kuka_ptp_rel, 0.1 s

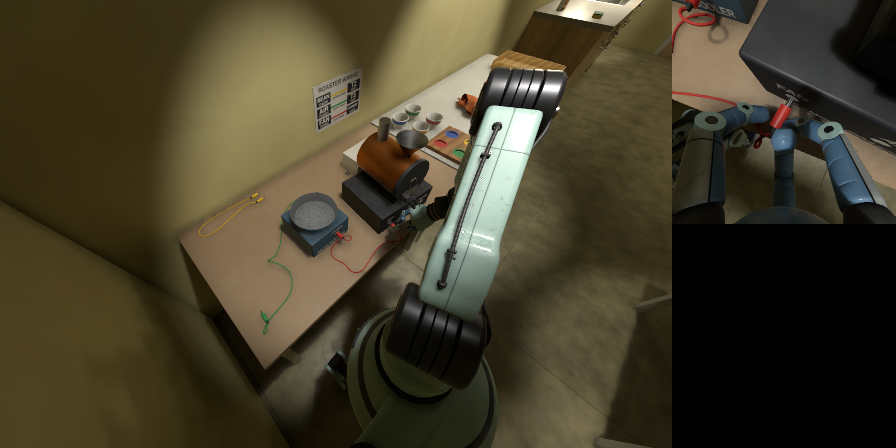R joints 72 49 115 70 46 -37, 231 -351 50, 53 26 -81, -7 -94 -35, 20, tips 0 -27 141, -1 6 141, 18 -10 95. Torso joints 281. Base. Camera 25 160 772, 42 -40 -82, -68 -73 0

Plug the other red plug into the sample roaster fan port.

GRIP(23.4)
SET_thumb({thumb_x 0.0, thumb_y -4.2, thumb_z 0.1})
SET_index({index_x -1.4, index_y -1.1, index_z 1.0})
